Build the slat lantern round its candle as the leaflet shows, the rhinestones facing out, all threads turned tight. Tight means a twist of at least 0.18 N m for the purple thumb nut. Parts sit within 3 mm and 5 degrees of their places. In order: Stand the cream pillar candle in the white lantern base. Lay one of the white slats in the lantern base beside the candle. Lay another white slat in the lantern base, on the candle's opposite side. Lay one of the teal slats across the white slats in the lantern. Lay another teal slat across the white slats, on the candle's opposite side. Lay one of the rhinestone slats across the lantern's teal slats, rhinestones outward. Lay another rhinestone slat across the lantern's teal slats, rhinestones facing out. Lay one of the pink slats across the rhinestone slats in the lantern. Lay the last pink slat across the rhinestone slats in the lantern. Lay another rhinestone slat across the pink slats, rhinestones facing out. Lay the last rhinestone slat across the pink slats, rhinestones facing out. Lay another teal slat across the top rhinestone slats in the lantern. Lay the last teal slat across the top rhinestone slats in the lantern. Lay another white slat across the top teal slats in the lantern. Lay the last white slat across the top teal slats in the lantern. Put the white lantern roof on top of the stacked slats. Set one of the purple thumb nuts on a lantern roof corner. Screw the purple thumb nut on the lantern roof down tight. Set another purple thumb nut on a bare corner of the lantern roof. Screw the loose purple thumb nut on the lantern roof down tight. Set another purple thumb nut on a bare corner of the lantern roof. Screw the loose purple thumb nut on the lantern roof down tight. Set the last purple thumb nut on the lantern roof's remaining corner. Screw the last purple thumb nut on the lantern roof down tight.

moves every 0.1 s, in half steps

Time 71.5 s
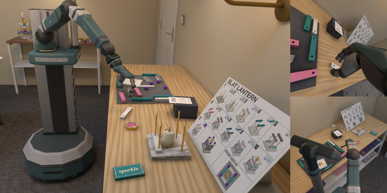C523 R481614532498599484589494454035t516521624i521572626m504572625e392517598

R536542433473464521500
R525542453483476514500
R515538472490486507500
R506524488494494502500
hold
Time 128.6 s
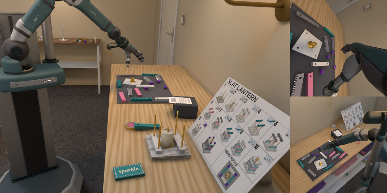C523 R490594597535592479557497582096t515475615i521619616m504620617e394495548

R561522385498522504500
R556524379500524503500
R552526377500524503500
R547526373498522504500
R542526372498522504500
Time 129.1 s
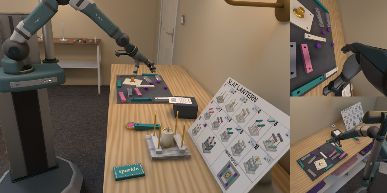C523 R505601566526592472574500568096t515475615i521619616m504620617e403499539

R536524371500524503500
R529526369500524503500
R524524368500522503500
R520524366498522504500
R513526366498522504500
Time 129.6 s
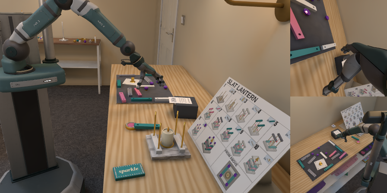C523 R512608531515593467586504550096t515475615i521619616m504620617e410504527

R507526365500522503500
R500524365500522503500
R496524367500522503500
R491524374500522503500
R487522382500520503500
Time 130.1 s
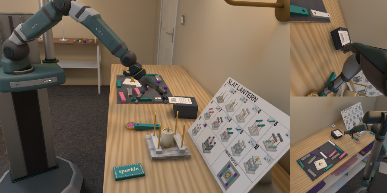C523 R512615496505593465595507531096t515475615i521619616m504620617e413509514

R485520396500518503500
R486520414500514503500
R489526439500510503500
R492528461500506500500
R494520482
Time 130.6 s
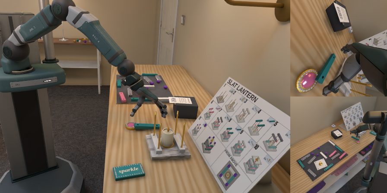C523 R508622477499594465598509520096t515475615i521619616m504620617e415513505

R498506494
R499500498500500500500
hold
R499504498
R499524498
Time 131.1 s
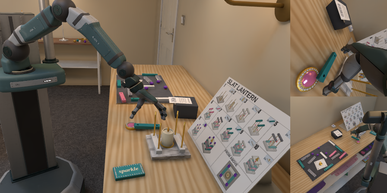C523 R508623476499593464598508519096t515475615i521619616m504620617e415514504

R499544498
R500548497
R502538499
R500520500499498498500
R498508501
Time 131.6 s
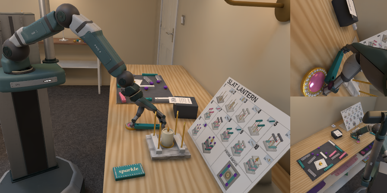C523 R508633476499593464598508520096t515475615i521619616m504620617e419520503

R498500501500500500500
hold
hold
Rt500502501i500495503m500495503
Rt500505503
Ri500495503m500495503
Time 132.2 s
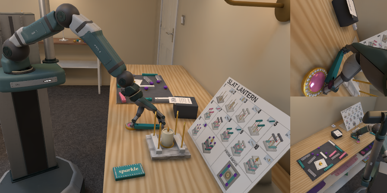C523 R508633476499593464598508520096t515477617i521615618m504616619e419520503

Ri500496503m500496503
Rt500498499i500501499m500496503
Rt500497498m500496503
Rm500495503
Rm500494503
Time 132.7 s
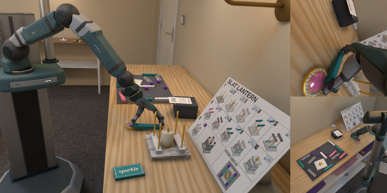C523 R508633476499593464598508520096t515475616i521616618m504611624e419520503

Rt500501500i500502499m500499500
Rt500505502i500499500m500500499
Rt500508503i500497501m500499499
Rm500497500
Rt499503501m500495501
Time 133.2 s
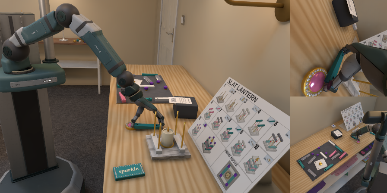C523 R508633476499593464598508520096t516481618i521614618m504612623e419520503

Rt499502501i500498501m500493502
Rt499501501
R500498500
R500490500i500499501
R500480500
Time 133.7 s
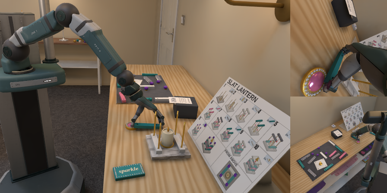C523 R508631476499593464598508520096t516479618i521613619m504611623e419519503

R500474500
R500476500
R500484500
hold
hold
hold
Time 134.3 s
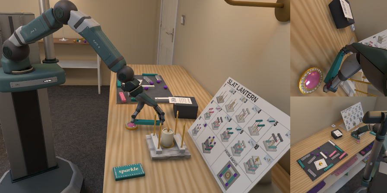C523 R508627476499593464598508520096t516479618i521613619m504611623e417516504

R503470493
R510440486499500498500
R526420467497502495500
R539414448495502493500
R549414438494502492500
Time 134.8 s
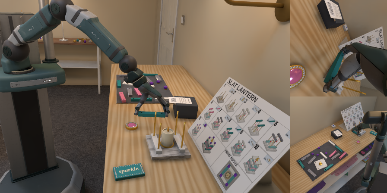C523 R513612469501592462598506518096t516479618i521613619m504611623e414513503

R550418435493504490500
R545430439494502492500
R539444448494502495500
R527474461497502495500
R515500477497500495500
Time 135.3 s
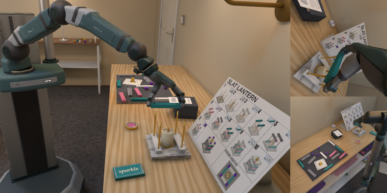C523 R525595454506590458599501516096t516479618i521613619m504611623e415517498

R507508490
hold
hold
hold
R499502498500502500500
R499504498503502500500
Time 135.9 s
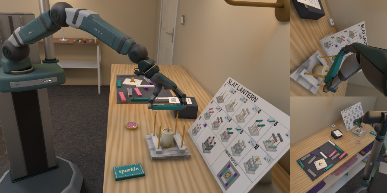C523 R526597453507590457599500516096t516479618i521613619m504611623e416518498

R499506498
R500508500500500500500
R500508500
R500508500
R500510500
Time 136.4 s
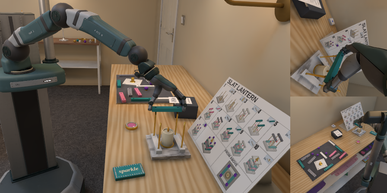C523 R526599453507590457599500515096t516479618i521613619m504611623e417519497

R500512500
R498510501
hold
hold
hold
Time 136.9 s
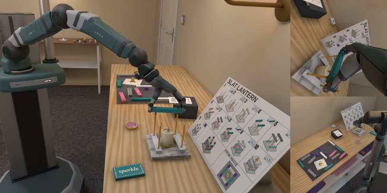C523 R526600453507590457599500515096t515480618i521614619m504611623e417520497

R499522498
R499544498
R499558498
R500574500t502505502m500495501
R506586498
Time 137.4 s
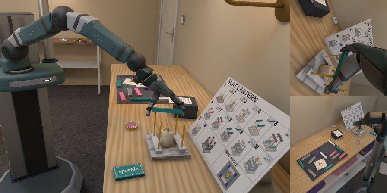C523 R524606453507590457599500516096t511478617i522615619m503617621e418522497

R513600498
R503572498
R493546497t500502501i500499501
R498538501t500502501m500498501
R504530502t500502501i500498501m500498501
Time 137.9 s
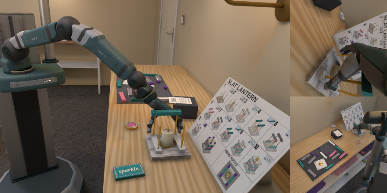C523 R525625453506590457599500515096t515484620i521612620m504607624e422532495

R500514500t500501502i500498502m500497501
Rt500501502i500498502m500496501
Rt500502502i500497502m500494500
Rt500506502i500494503m500495500
Rt500506502m500495500
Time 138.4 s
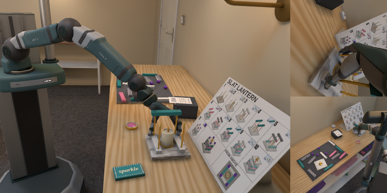C523 R526626453507590457599500515096t515486622i521608623m504600625e423533495

Rt500501500i500495502m500499500
Rt500503501i500499500m500498500
Rt500502501m500499500
Rt500501500i500501500m500501500
Rt500498499i500502499m500502500
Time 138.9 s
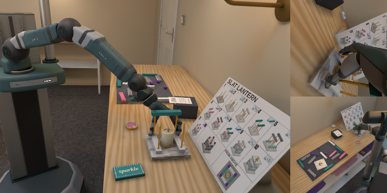C523 R526626453507590457599500515096t514487623i521608623m504600625e423533495

Rt501496499i500504498m500505500
Rt501492495i500509494m500513496
Rt501488493i500513491m500518492
Rt502489494i500508495
Rt499494496
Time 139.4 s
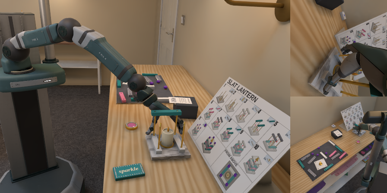C523 R526626453507590457599500515096t516475617i521620616m504618619e423533495

Rt500497498
Rt499500499
hold
hold
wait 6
R500482500
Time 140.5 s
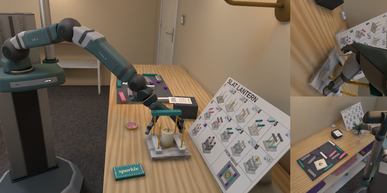C523 R526626453507590457599500515096t515474615i521620616m504620617e423533495

R500462500
R498452501
R498454501
R500454500
R499454498
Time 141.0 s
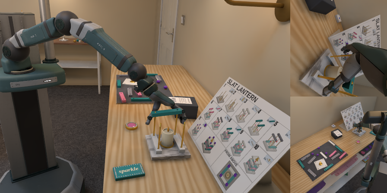C523 R526614453507590457599500516096t515474615i521620616m504620617e420527496

R500452497m500499500
R500456500
R500456500
R500462500
R500476500
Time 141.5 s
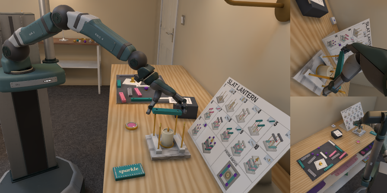C523 R526602453507590457599500515096t515474615i521620616m504620617e418521497

R500492500
R500500500
hold
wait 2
Rt500505502i500493504m500495503
Rt500505503
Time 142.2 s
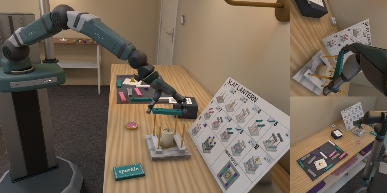C523 R526602453507590457599500515096t515476616i521616618m504617619e417521497

Ri500493504m500495503
Ri500499500m500496503
Rt500502501i500501500m500496503
Rt500502501m500501500
Rt500503502m500501499
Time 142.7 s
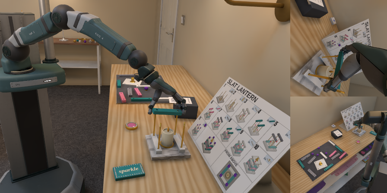C523 R526602453507590457599500515096t515480619i521616619m504615621e417521497

Ri500499500
Rt500505503
Rt500506503
Rt500506503
Rt500507502
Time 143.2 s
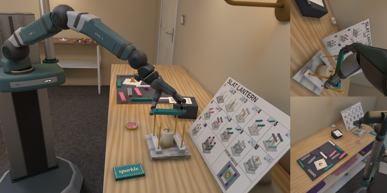C523 R526602453507590457599500515096t515488623i521615619m504615621e417521497

hold
Rt500503501
Rt500500501
hold
Rt500497499i500499500m500499500
Rt500501500i500497501m500498500
